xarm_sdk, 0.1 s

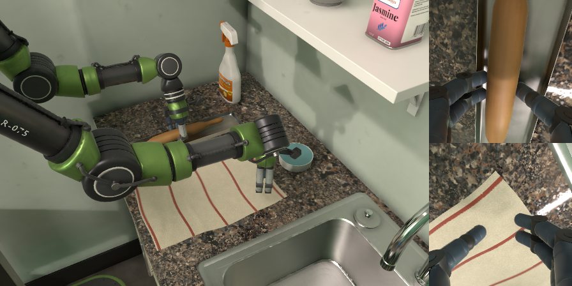R 663 -164 59, 0 0 -100, -52 -85 0, 34, tips 0 -26 146, 12 25 147, -12 25 147. L 543 164 26, 0 22 -98, 1 -98 -22, 30, tips 0 24 145, 12 -22 147, -12 -23 147. Camera 262 -746 837, 30 67 -67, 90 -43 -3
right.set_servo_cartesian([663.3, -163.6, 59.4, -179.9, 0.0, -31.5])
right.set_gripper_position(231)
right.move_thumb(0.0, -26.2, 145.7)
right.move_index(11.5, 25.1, 146.9)
right.move_middle(-11.5, 25.1, 146.9)
left.set_servo_cartesian([543.2, 163.8, 26.0, -167.6, 0.1, 0.7])
left.set_gripper_position(202)
left.move_thumb(0.0, 24.2, 145.2)
left.move_index(11.5, -22.4, 146.6)
left.move_middle(-11.5, -23.2, 146.5)

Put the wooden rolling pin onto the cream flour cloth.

right.set_servo_cartesian([663.6, -163.5, 59.4, -180.0, -0.1, -31.5])
right.set_gripper_position(229)
right.move_thumb(0.0, -26.1, 145.8)
right.move_index(11.5, 25.0, 147.0)
right.move_middle(-11.5, 25.0, 147.0)
left.set_servo_cartesian([542.9, 163.8, 25.3, -167.6, 0.1, 0.7])
left.set_gripper_position(86)
left.move_thumb(0.0, 8.1, 139.7)
left.move_index(11.5, -11.3, 143.1)
left.move_middle(-11.5, -11.7, 143.1)
